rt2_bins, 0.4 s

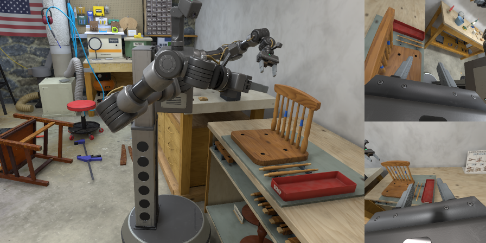R 315 -565 483, 86 44 -27, 48 -87 10, 57. L 529 68 413, -9 -80 -59, -95 -11 29, 63. Base. Camera 110 -1376 680, -2 93 -36, 100 3 2

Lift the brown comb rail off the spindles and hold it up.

0 181 163 88 117 109 146 188 193 116 108 172 99 136 127 128 128 128
